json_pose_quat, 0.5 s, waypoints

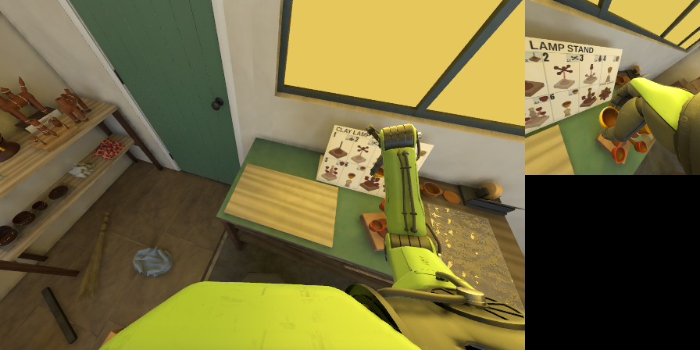R 515 -420 1110, -2 7 -100, 33 -94 -7, 36, tips 15 20 124, 23 71 125, 6 71 125, -10 43 56. Base. Camera 123 3 1638, 56 2 -83, 3 -100 0
{"arm": {"position": [0.515, -0.420, 1.110], "rotation": [0.036, -0.986, -0.165, 0.007], "gripper": 0.036, "thumb": [0.015, 0.020, 0.124], "index": [0.023, 0.071, 0.125], "middle": [0.006, 0.071, 0.125], "ring": [-0.010, 0.043, 0.056]}, "base": [0.000, 0.000, 0.000]}

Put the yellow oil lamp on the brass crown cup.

{"arm": {"position": [0.514, -0.421, 1.110], "rotation": [0.037, -0.986, -0.165, 0.005], "gripper": 0.022, "thumb": [0.016, 0.031, 0.122], "index": [0.023, 0.065, 0.124], "middle": [0.006, 0.065, 0.123]}, "base": [0.000, 0.000, -0.232]}
